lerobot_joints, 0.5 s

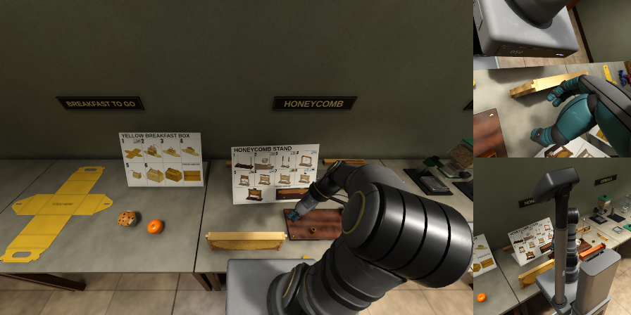R joints 34 3 6 129 23 70 -161, 307 -68 210, 22 -7 -97, -46 87 -16, 48, tips 13 9 104, 20 69 105, 5 70 105. Torso joints 590. Base. Head 0 45. Camera 20 158 785, 71 0 -71, 0 -100 0
{"j1.pos": 34.0, "j2.pos": 2.7, "j3.pos": 6.0, "j4.pos": 128.5, "j5.pos": 22.8, "j6.pos": 70.1, "j7.pos": -161.3, "grip.pos": 59, "thumb_x.pos": 12.6, "thumb_y.pos": 9.5, "thumb_z.pos": 104.3, "index_x.pos": 19.6, "index_y.pos": 69.4, "index_z.pos": 105.1, "middle_x.pos": 5.2, "middle_y.pos": 70.0, "middle_z.pos": 105.0, "t1.pos": 590.0, "forward.pos": 0.0, "left.pos": 0.0, "turn_left.pos": 0.0, "pan.pos": 0.0, "tilt.pos": 45.0}

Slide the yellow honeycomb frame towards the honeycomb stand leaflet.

{"j1.pos": 23.5, "j2.pos": 2.3, "j3.pos": 15.7, "j4.pos": 129.8, "j5.pos": 17.1, "j6.pos": 74.5, "j7.pos": -161.5, "grip.pos": 60, "thumb_x.pos": 12.6, "thumb_y.pos": 9.5, "thumb_z.pos": 104.5, "index_x.pos": 19.7, "index_y.pos": 69.2, "index_z.pos": 105.1, "middle_x.pos": 5.2, "middle_y.pos": 69.8, "middle_z.pos": 105.0, "t1.pos": 590.0, "forward.pos": -0.1, "left.pos": 0.0, "turn_left.pos": 0.0, "pan.pos": -0.1, "tilt.pos": 44.9}
